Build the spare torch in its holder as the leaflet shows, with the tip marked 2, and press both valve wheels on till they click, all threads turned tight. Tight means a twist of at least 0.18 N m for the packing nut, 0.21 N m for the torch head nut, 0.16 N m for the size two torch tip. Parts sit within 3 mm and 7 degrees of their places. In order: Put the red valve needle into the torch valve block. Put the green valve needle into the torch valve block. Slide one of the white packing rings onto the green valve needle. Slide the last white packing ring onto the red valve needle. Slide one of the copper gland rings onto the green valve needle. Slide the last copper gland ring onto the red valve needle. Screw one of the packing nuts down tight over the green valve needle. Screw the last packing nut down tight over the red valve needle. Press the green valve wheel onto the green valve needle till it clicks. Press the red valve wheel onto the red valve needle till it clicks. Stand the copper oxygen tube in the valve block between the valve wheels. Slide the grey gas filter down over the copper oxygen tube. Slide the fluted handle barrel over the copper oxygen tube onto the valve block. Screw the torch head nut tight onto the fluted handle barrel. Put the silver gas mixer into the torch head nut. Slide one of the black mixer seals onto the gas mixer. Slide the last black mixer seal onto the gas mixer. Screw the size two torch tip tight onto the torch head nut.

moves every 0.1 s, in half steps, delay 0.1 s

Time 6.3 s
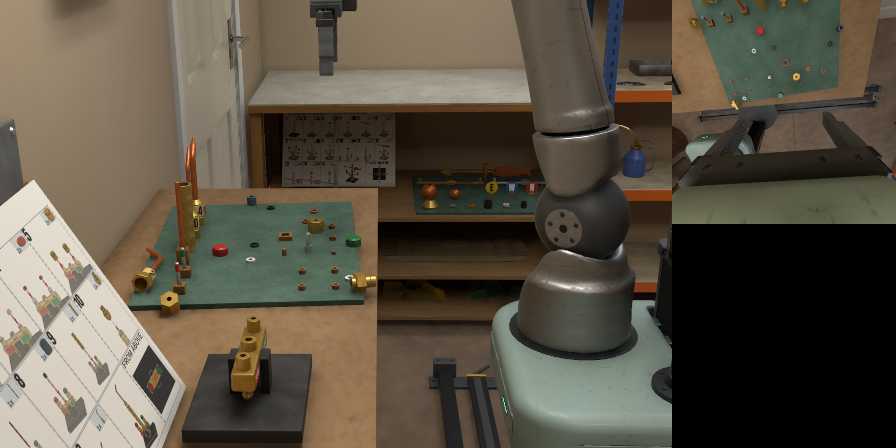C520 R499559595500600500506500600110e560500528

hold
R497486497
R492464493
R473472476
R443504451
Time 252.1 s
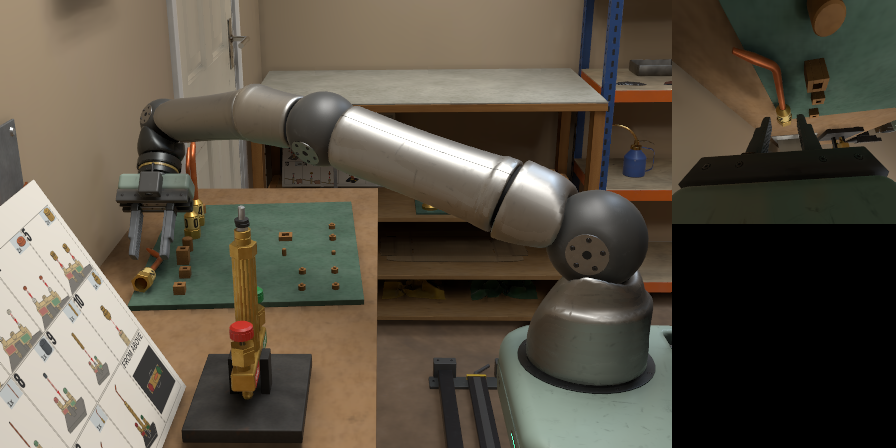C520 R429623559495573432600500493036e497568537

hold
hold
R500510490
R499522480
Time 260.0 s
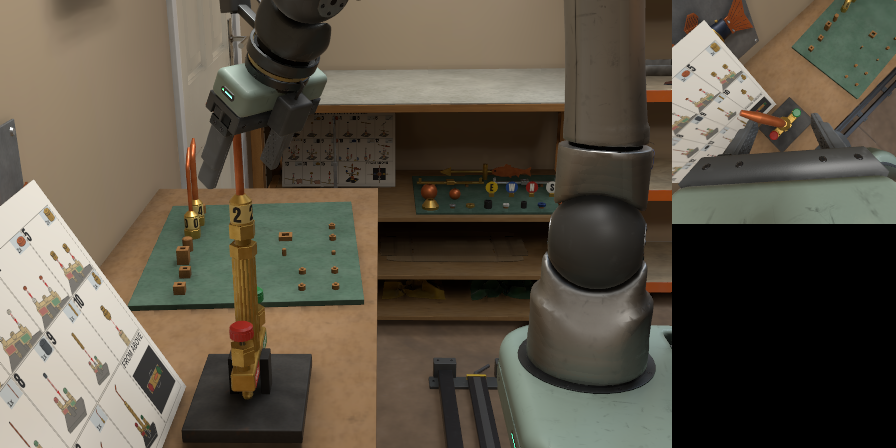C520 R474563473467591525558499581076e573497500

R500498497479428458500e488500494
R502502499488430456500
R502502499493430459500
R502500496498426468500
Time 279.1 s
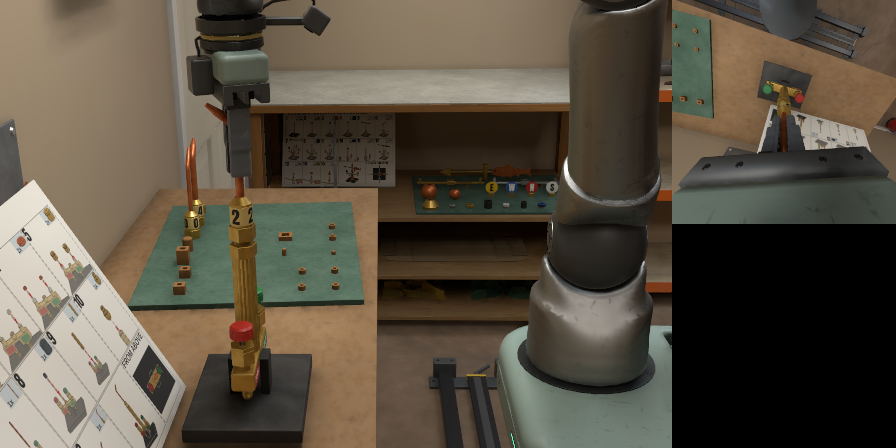C520 R475564472500600500512500401008e561510445

R500500500500524500540
R500500500500502500540
R500500500500498500540
R498500501500500500535
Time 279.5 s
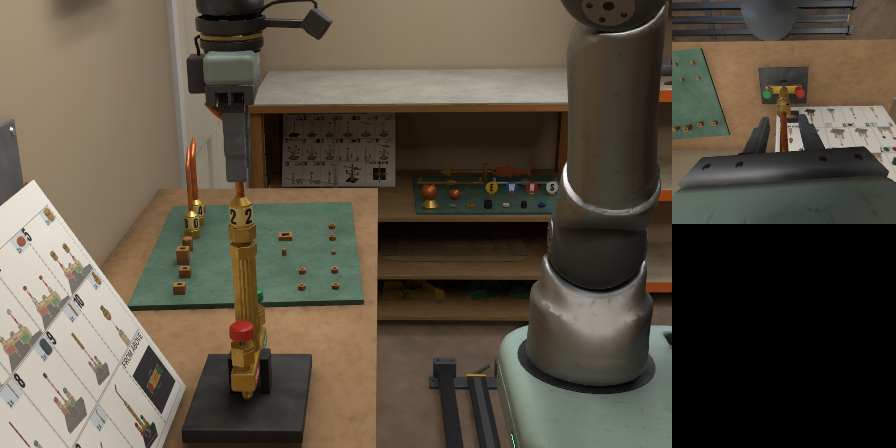C520 R475564472500600500502500400064e560512443

hold
hold
R502500499500490500500
R500500500500450500500
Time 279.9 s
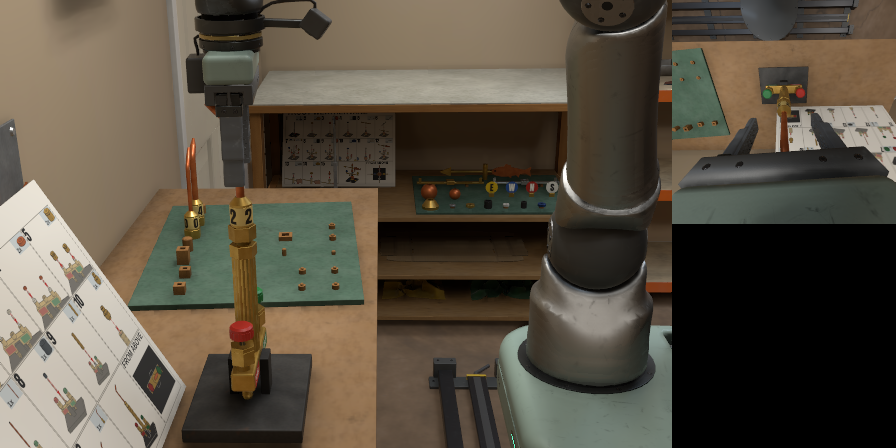C520 R474564472500600500504500400076e560511443

R500500500500406500500e519460569
R501500502500386500500
R501500502500384500500
R500500500500384500500
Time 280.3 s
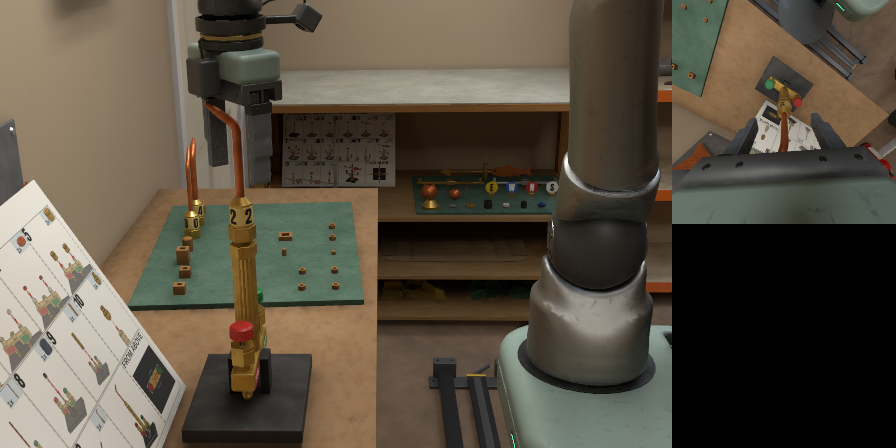C520 R475564473500600500574500433076e564503460

R500500500500382500500
R500500500500382500500
R500500500500384500500
R500498500500384500500
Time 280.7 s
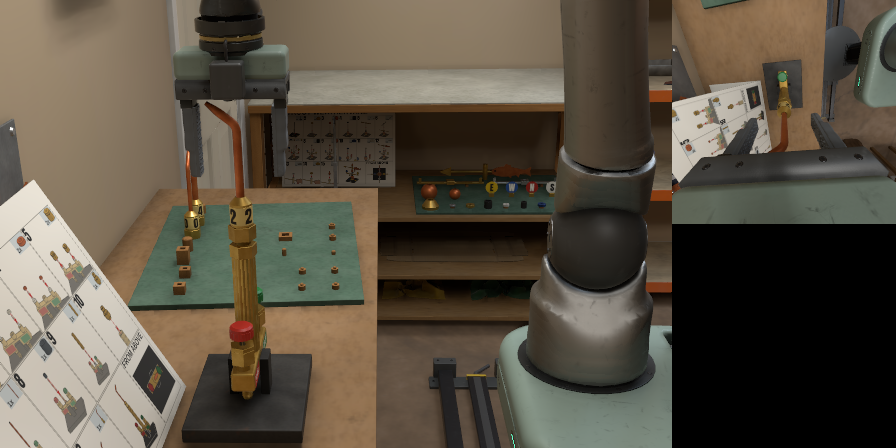C520 R475564473500600500596500528076e565499475

R500500500500384500500
R500500500500382500500
R500500500500382500500
R500500500500384500500
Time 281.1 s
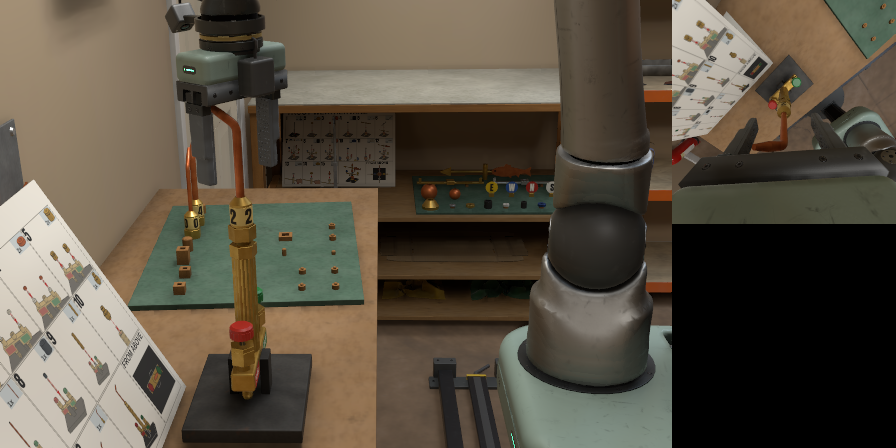C520 R475564473500600500548500588076e564498481

R500500500502392499500
R500500500502432499500
hold
hold
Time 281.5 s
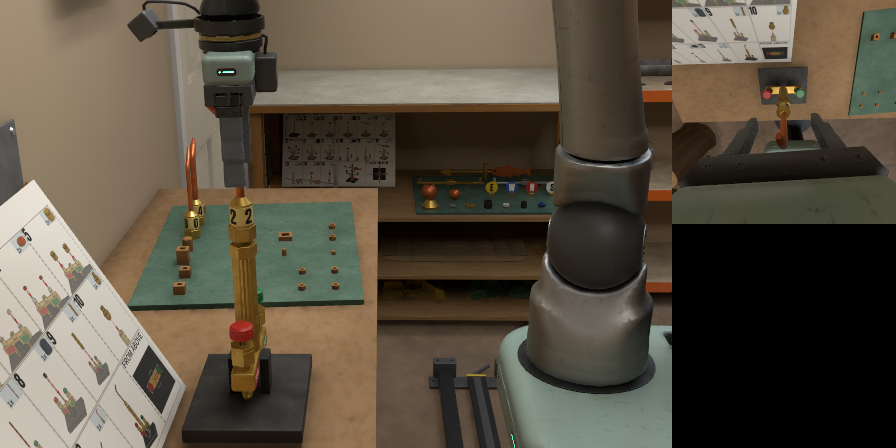C520 R474564472500600501498499600076e564498482

hold
R500500500500500500460
R500500500500500500460
R500500500500500500460
R500500500500500500464
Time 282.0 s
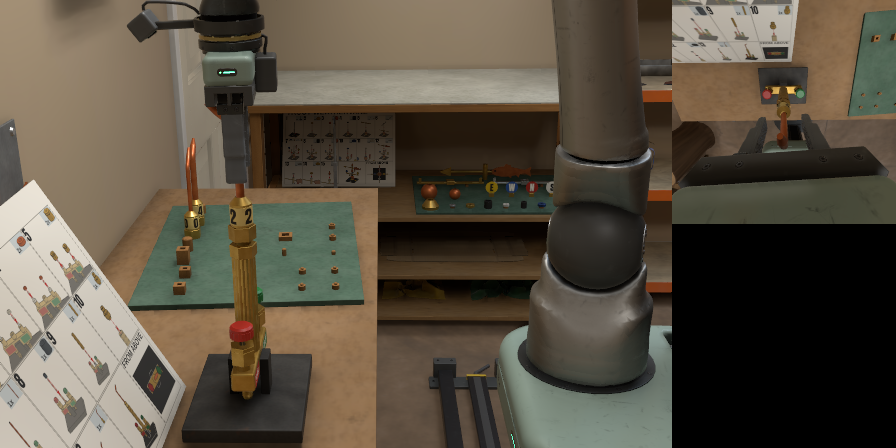C520 R474564472500600501498499600025e564498482

hold
hold
R500500500500528500500e501500492
R500500500500574500500
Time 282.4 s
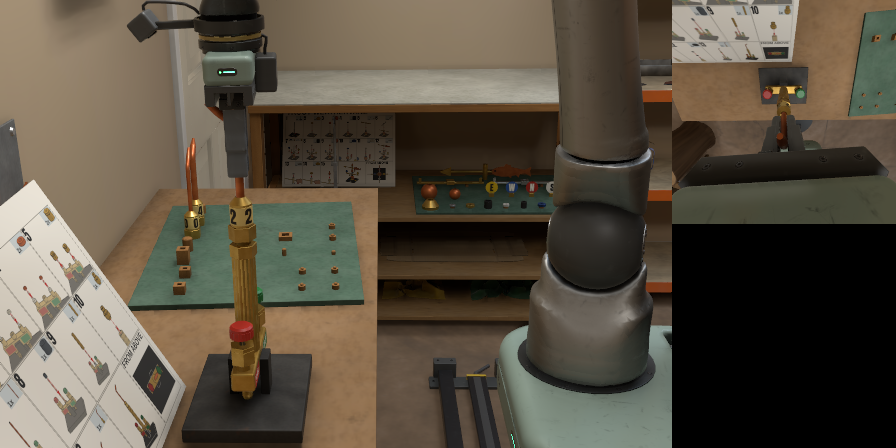C520 R474564472500600500501500600008e564498481

R500500500500606500500
R500500500500616500500e502502486
R500500500500618500500
R500500500500618500500
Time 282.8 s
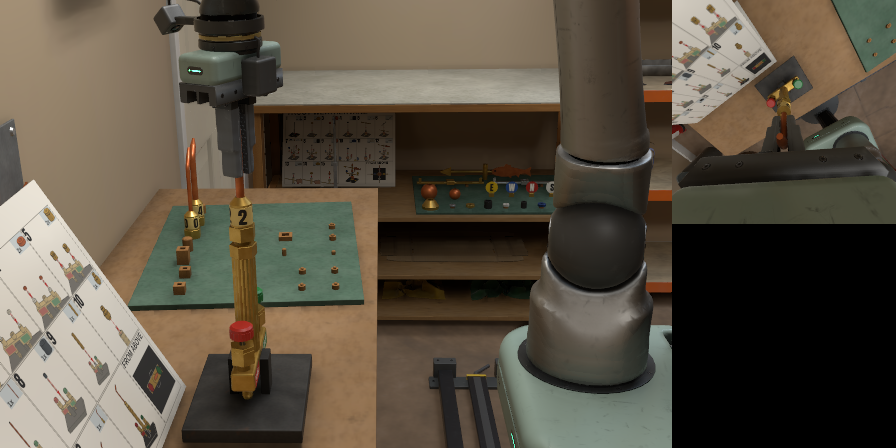C520 R474564472500600500572500570008e564498479

R500500500500616500500e502504470
R500500500500618500500
R500500500500618500500
R500500500500618500500e499516434
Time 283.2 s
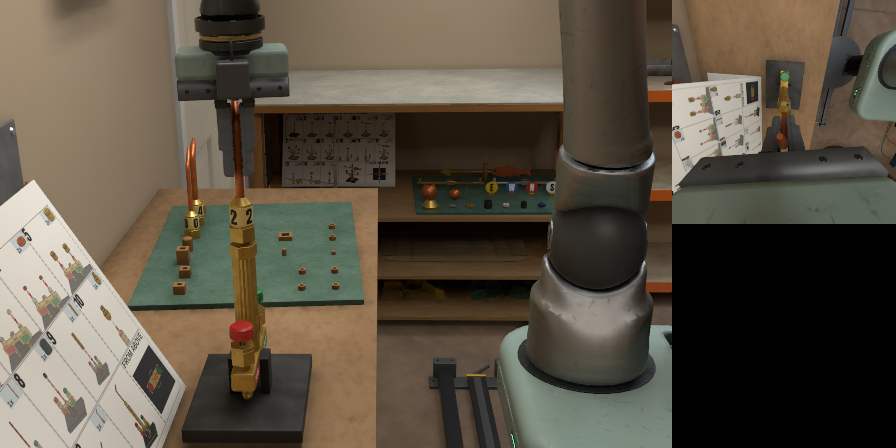C520 R475564473500600500599500487008e565500471

R500500500500618500500
R500500500500616500500
R500500500500616500500
R500500500500616500500
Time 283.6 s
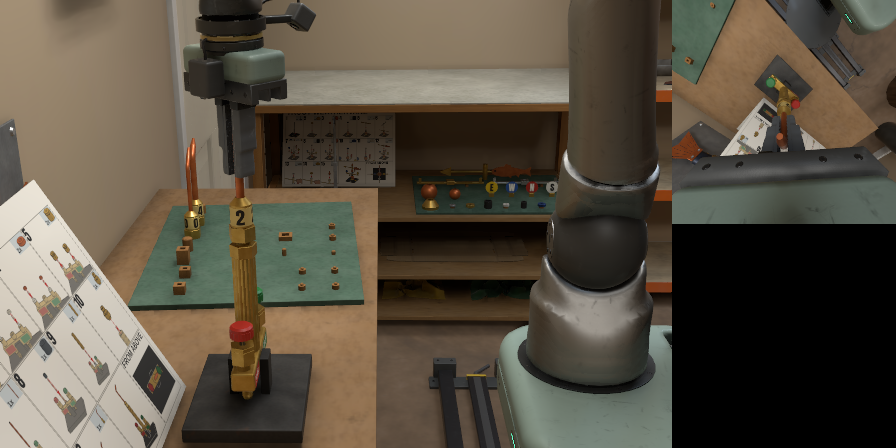C520 R475564472500600499552500415008e563506453

R500500500500590500500
R498500501500544500500
R498500501500510500540
R500500500500500500540
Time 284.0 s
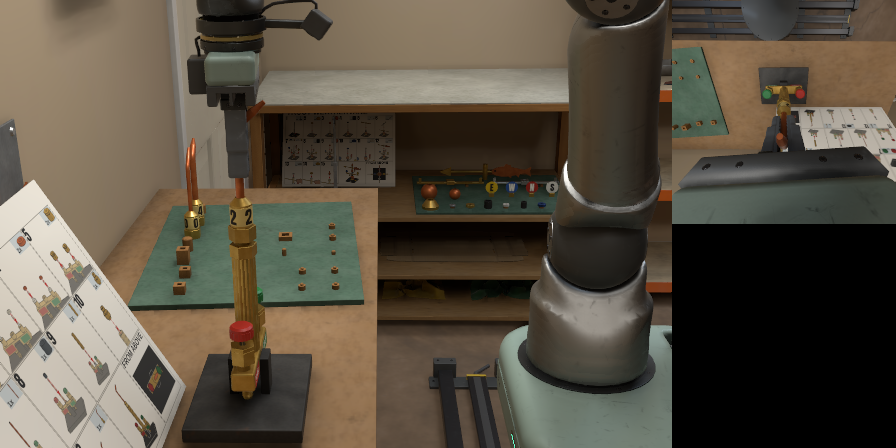C520 R475564472500600500501500400008e560511444

R500500500500498500540
R500500500500500500529
hold
hold
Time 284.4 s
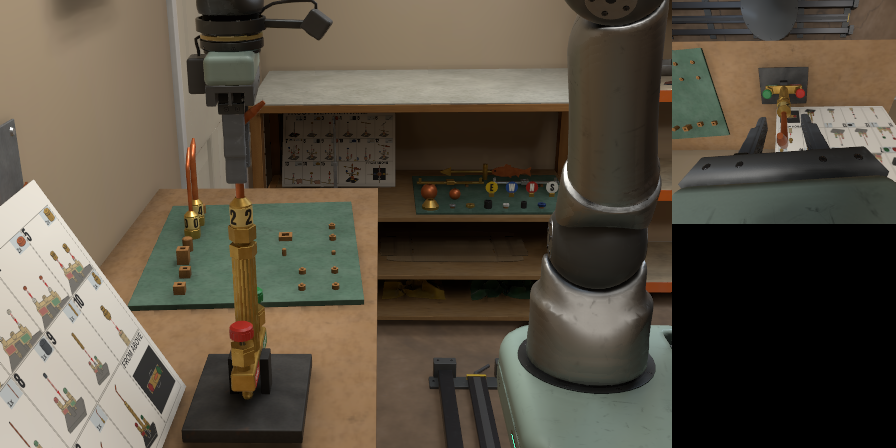C520 R474564472500600500501500400060e560511444

hold
hold
R500500500500472500500
R500500500500424500500
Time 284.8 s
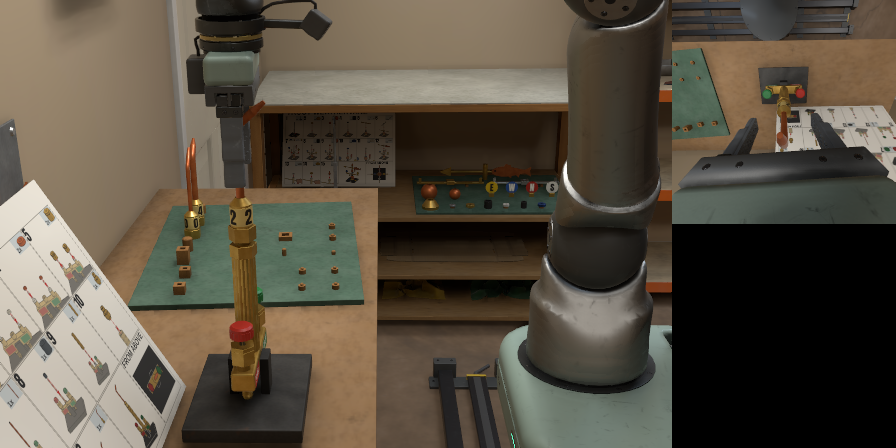C520 R474564472500600500510500401076e561510446

R501500502500394500500e518458580
R500500500500384500500
R500500500500382500500
R500500500500384500500
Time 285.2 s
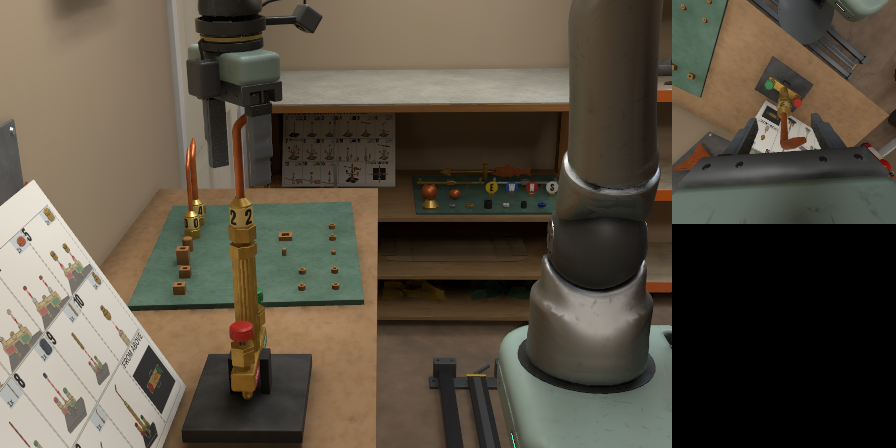C520 R474564472500600500582500442076e564502463

R500500500500384500500
R500500500500384500500
R500498500500384500500
R500498500500382500500
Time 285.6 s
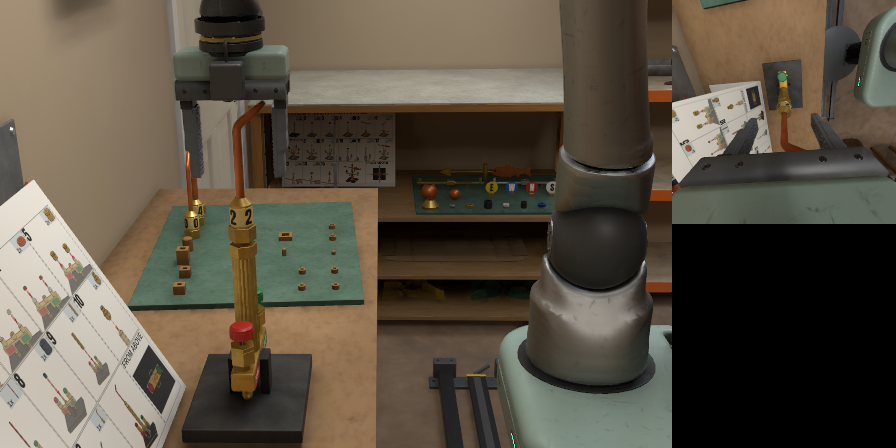C520 R475564473500600500596500527076e565498477

R500500500499382498500
R500502500499384498500
R500500500500384500500
R500500500500382500500
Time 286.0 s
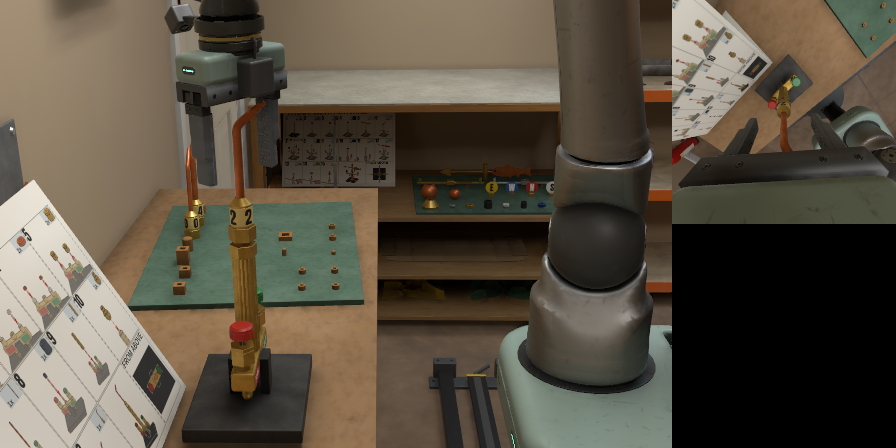C520 R475564473501600500549500587076e564498481

R500500500500410500500
R500500500500458500500
R500500500500490500500
hold
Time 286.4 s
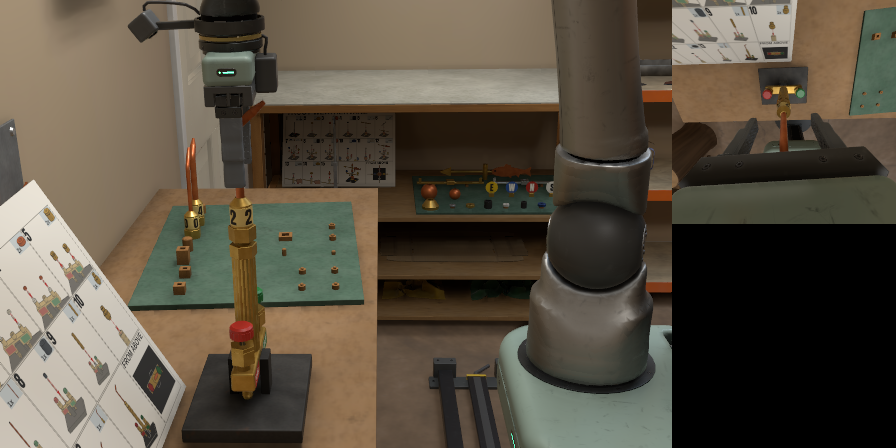C520 R475564473500600500498500600076e564498482

hold
R500500500500500500460
R500500500500500500460
R500500500500500500460
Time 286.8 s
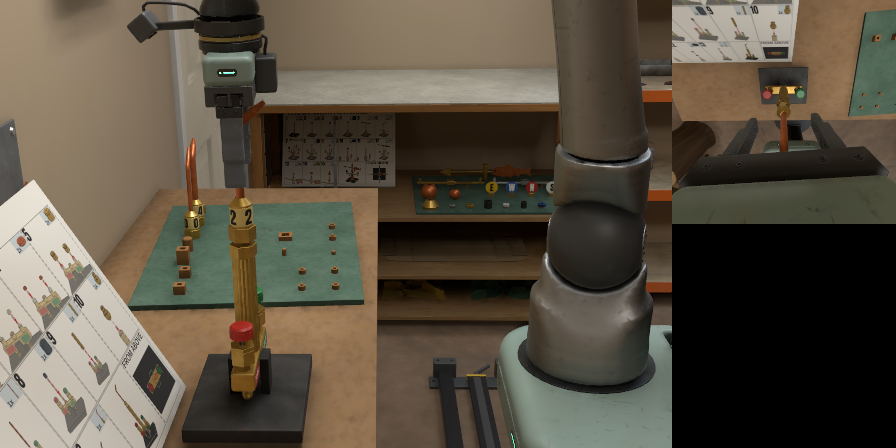C520 R474564472500600500498500600049e564498482

R500500500500500500464
hold
hold
R500500500500528500500e501502492
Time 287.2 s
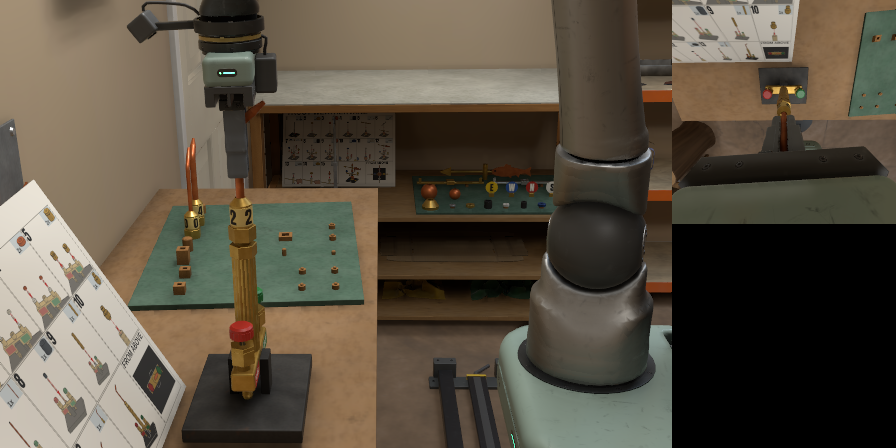C520 R474564472500600500498500600008e564498482

R500500500500576500500
R500500500500606500500
R500500500500616500500e502500486
R500500500500618500500
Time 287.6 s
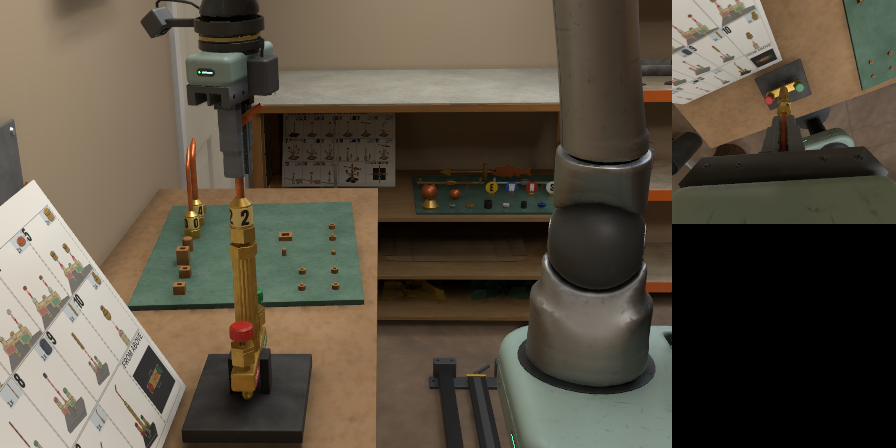C520 R474564472500600500564500577008e564498480

R500500500500618500500
R500500500500616500500e503504475
R500500500500618500500
R500500500500618500500
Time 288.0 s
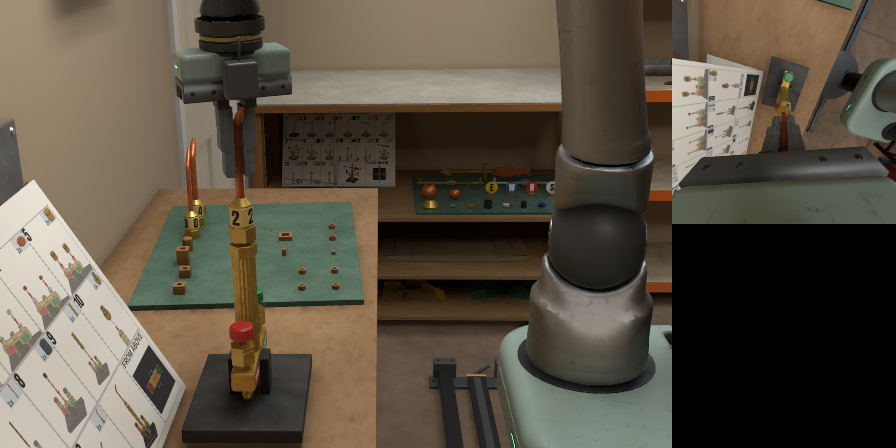C520 R475564472500600500600500498008e565499474

R500500500500618500500e500514439
R500500500500616500500
R500500500500616500500
R500500500500616500500
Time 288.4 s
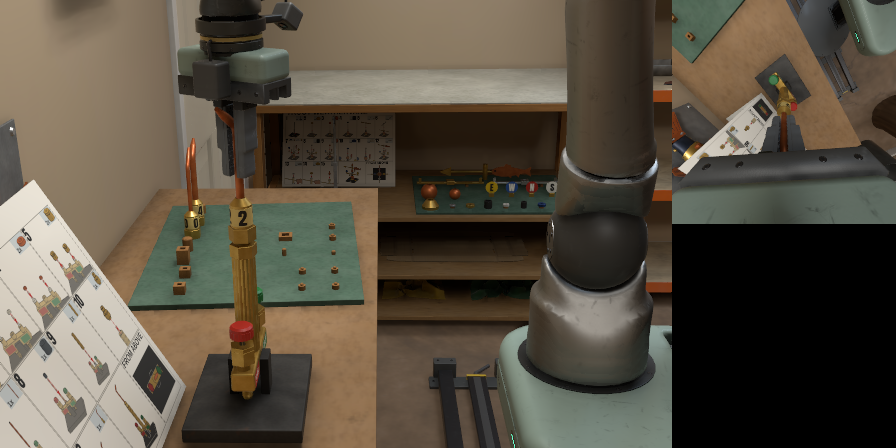C520 R475564472500600499570500428008e564503459

R500500500500618500500
R498500501500590500500
R498500501500542500500
R498500501500510500540
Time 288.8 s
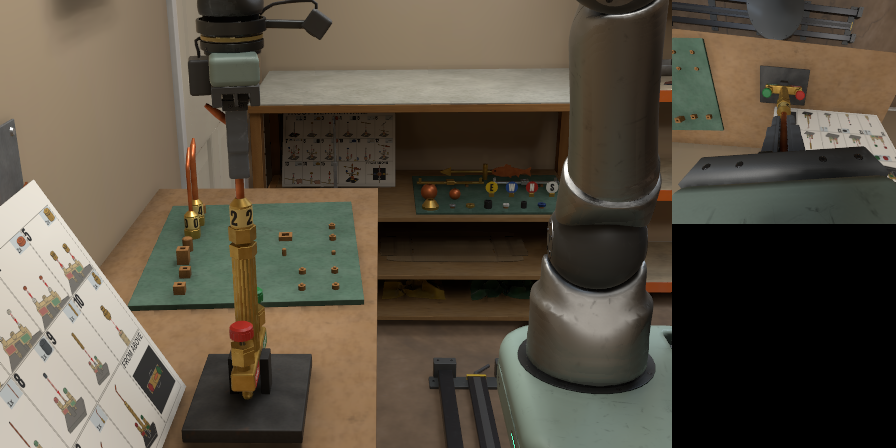C520 R475564472500600500504500400008e561510446

R500500500500502500540
R500500500500500500540
R500500500500498500535
hold
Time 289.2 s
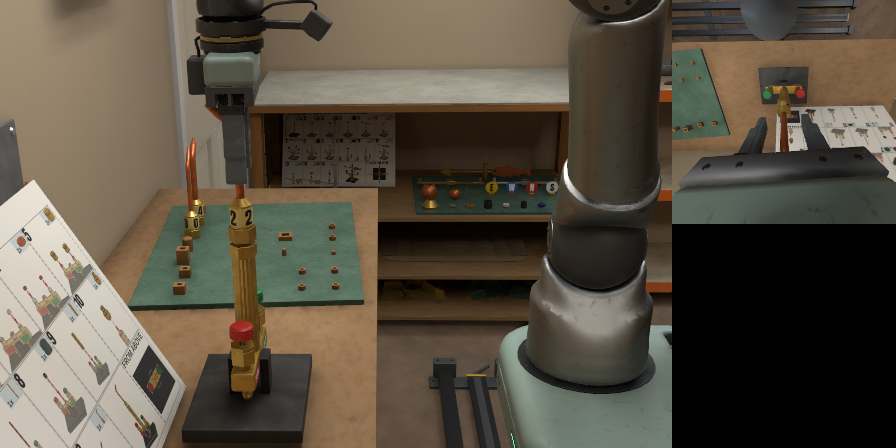C520 R475564472500600500502500400064e561510445

hold
R500500500500474500500
R500500500500426500500
R501500502500394500500e517460581
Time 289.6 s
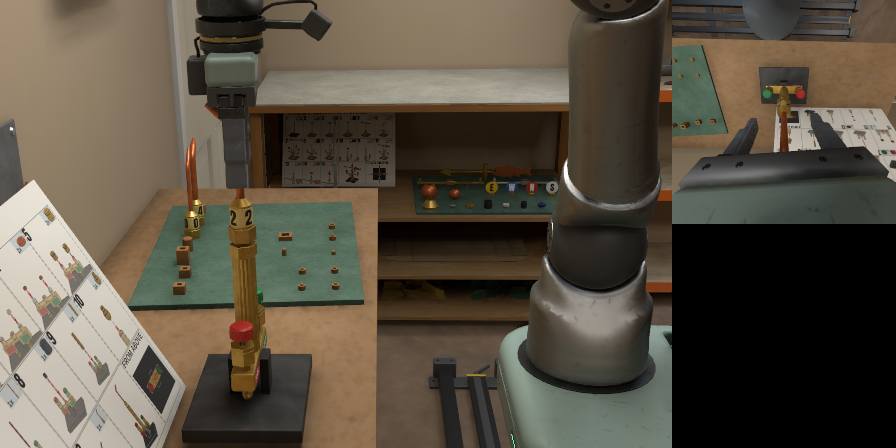C520 R474564472500600500528500404076e562507450

R500500500500384500500
R500500500500384500500
R500500500500382500500
R500500500500382500500
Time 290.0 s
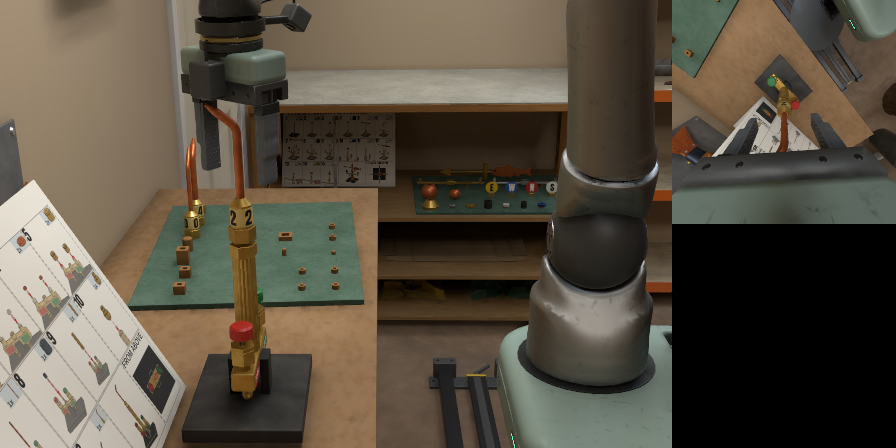C520 R475564472500600500592500462076e565500469

R500500500500382500500
R500500500500384500500
R500500500500384500500
R500500500500382500500
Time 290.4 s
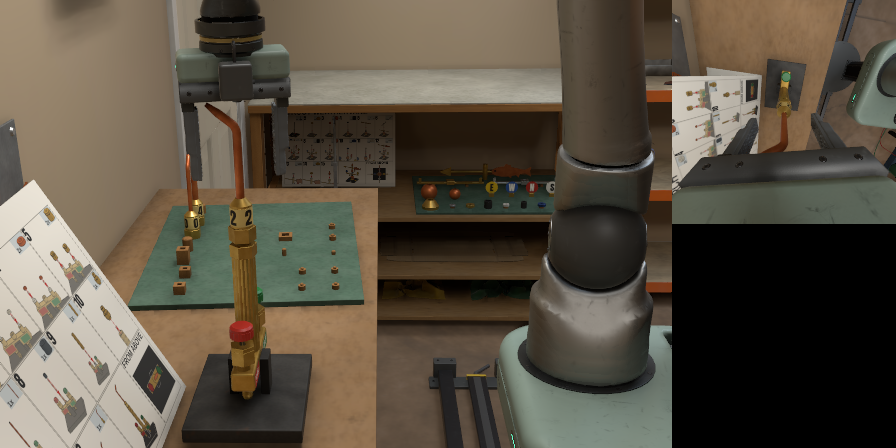C520 R474564473500600500588500548076e564498479

R500500500500382500500
R500500500500384500500
R500500500500384500500
R500500500502410499500
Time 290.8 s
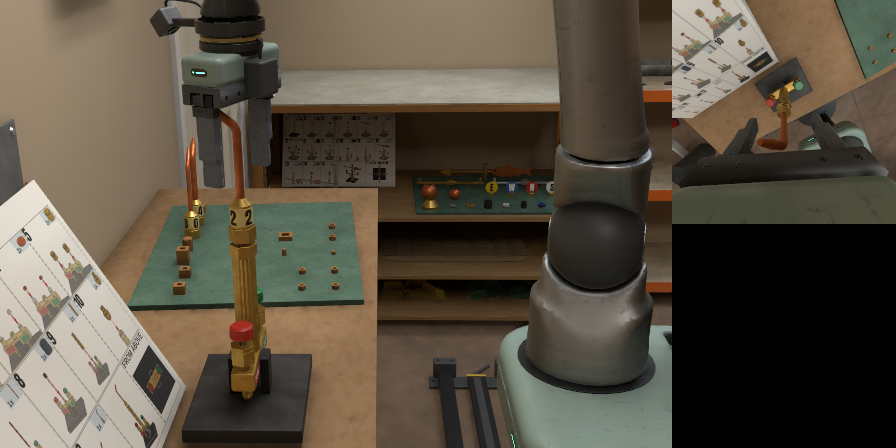C520 R474564472500600500528500596076e564498482

R500500500502456499500
hold
hold
R500500500500502500460
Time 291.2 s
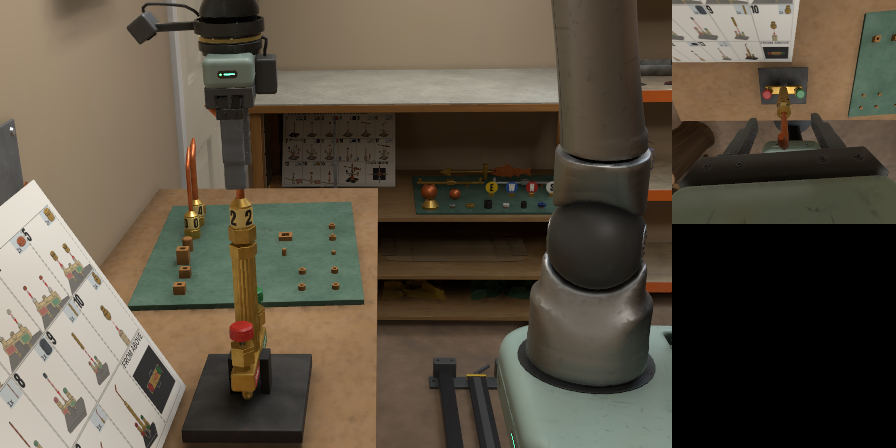C520 R475564472500600501498499600076e564498482

R500500500500502500460
R500500500500500500460
R500500500500500500464
hold
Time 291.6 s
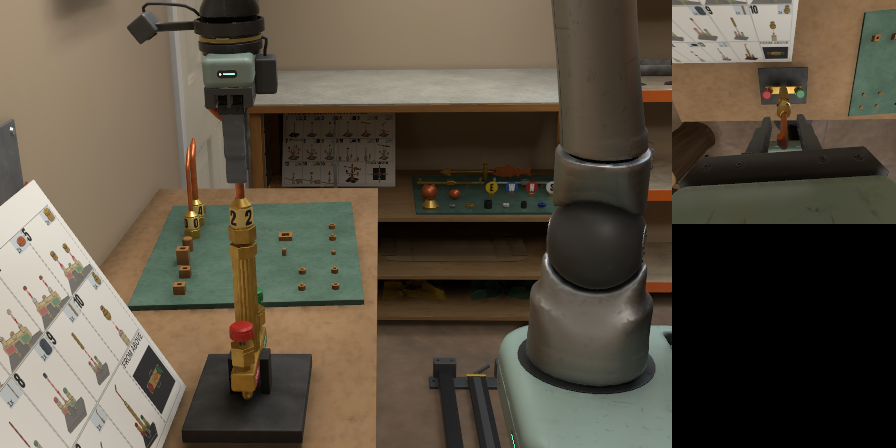C520 R474564472500600501498499600019e564498482

hold
R500500500500506500500
R500500500500538500500e501500492
R500500500500572500500
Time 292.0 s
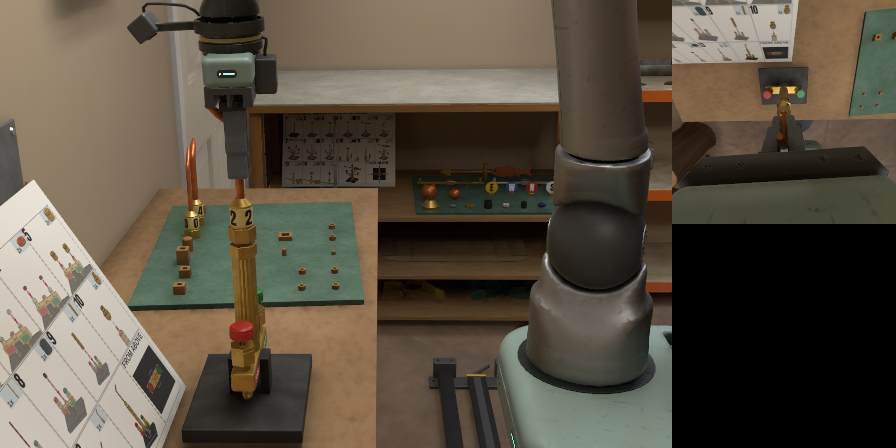C520 R474564472501600500510500599008e564498481

R500500500500588500500
R500500500500590500500
R500500500500592500500e502502486
R500500500500590500500
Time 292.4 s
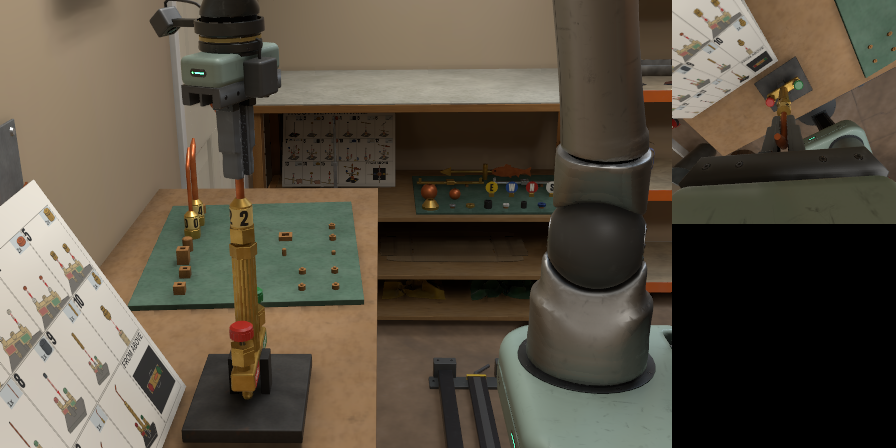C520 R475564472501600501562499578009e564498479

R498500501497578503500
R498500501497566503500
R498500504497562503500
R499500506495560504500
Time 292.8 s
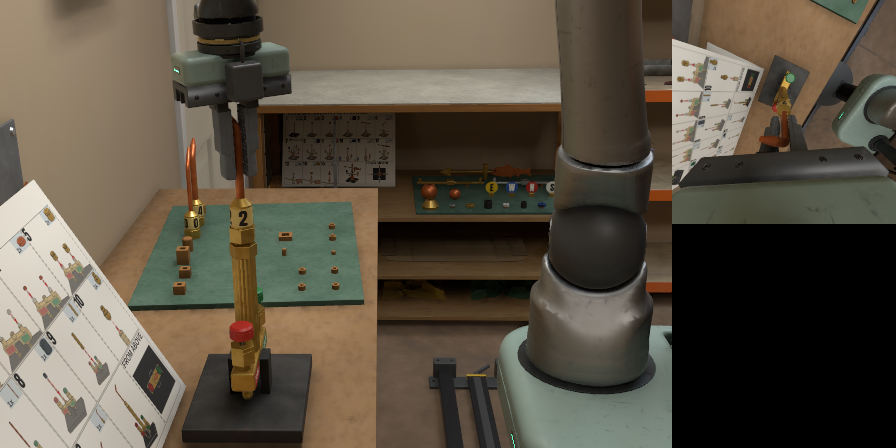C520 R475564472502600502594498534013e564499476

R499500508495560504500e506500498
R498500510497558503500
R498502507498556501500
R499502508498554501500
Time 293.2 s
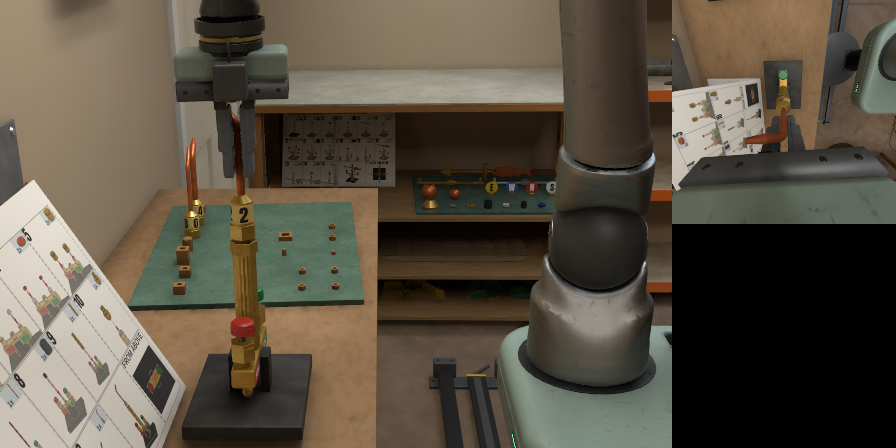C520 R474564471500600501599500487008e565499473

R500502510497534500500
hold
hold
hold
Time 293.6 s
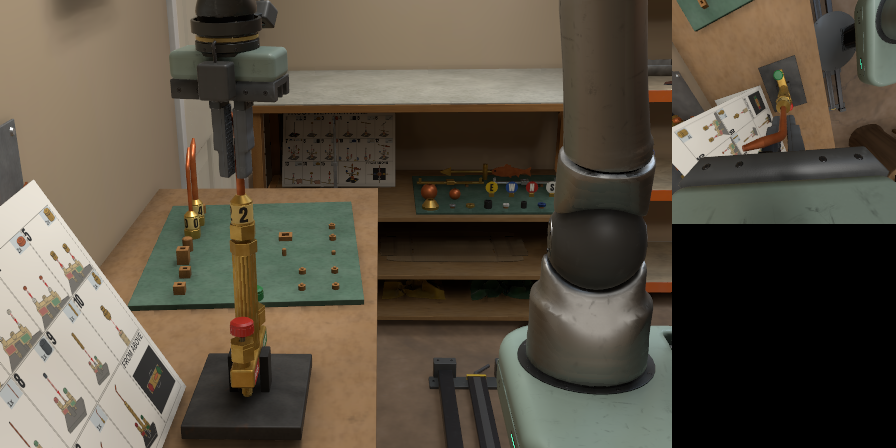C520 R474564472501600501596500472008e564500471

R505502506498510501500
R503502507498518501500
R505502509497522500500
R505502509497520500500
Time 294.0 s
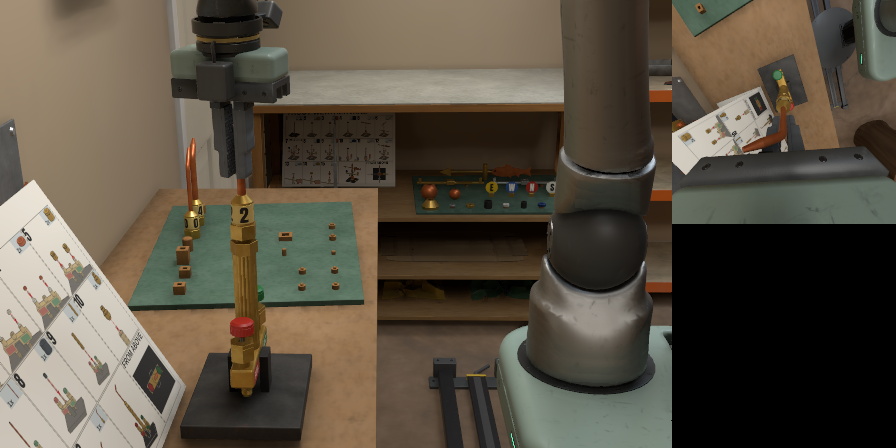C520 R474564471500600501593500464007e564500470

R505502509497512500500
hold
hold
hold
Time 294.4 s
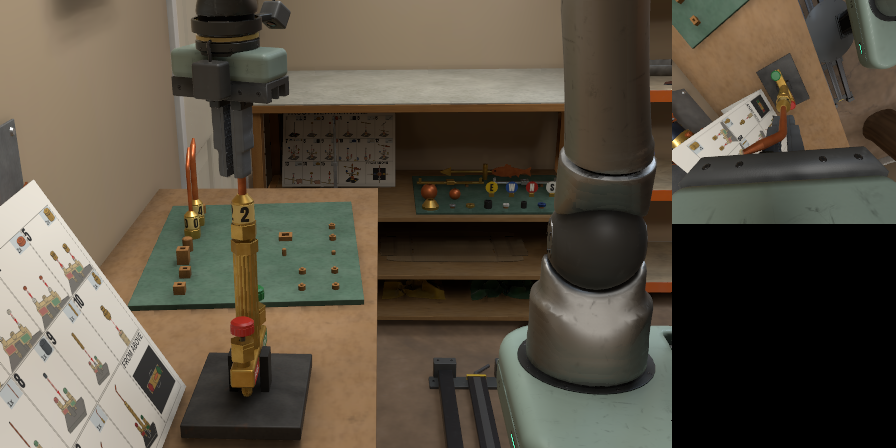C520 R474564472500600500590500457007e564500469

R506504508497508500500
R506504508497518500500
R506504508499522498500
R505504506499520498500
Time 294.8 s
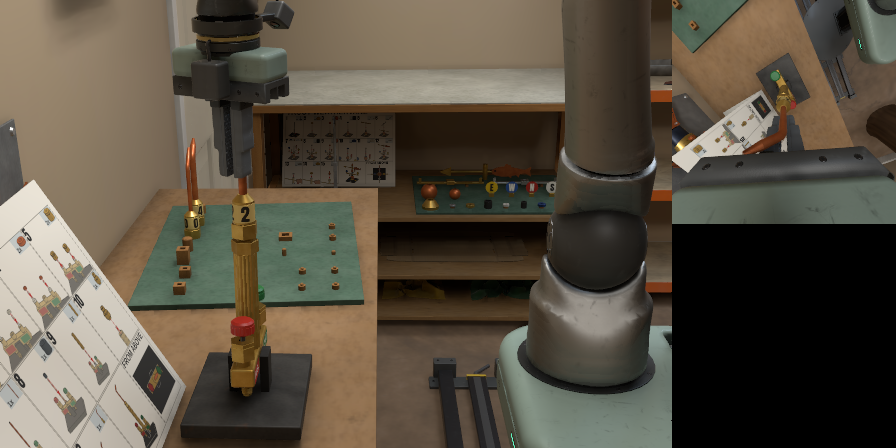C520 R474564471500600501585500447007e564501467

R505504509497512500500
hold
R507502512
hold
